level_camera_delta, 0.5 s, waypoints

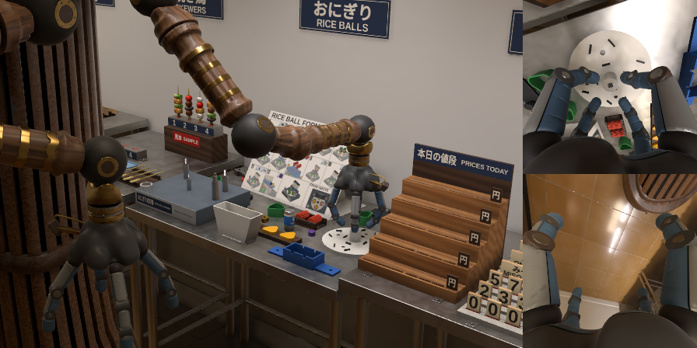R -262 643 1113, 0 100 0, 92 0 39, 195, tips 0 -110 179, 109 0 179, 0 109 179, -109 0 179. L 283 811 1929, 0 100 0, -19 0 -98, 59, tips 0 40 179, 39 0 179, 0 -39 179, -39 0 179. Base. Camera 883, 0 33 95, 100 -1 0

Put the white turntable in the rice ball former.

R500501500t500500500m500500500r500500500 L500522498500500500488t500493500i493500500m500506500r506500500 B500500500
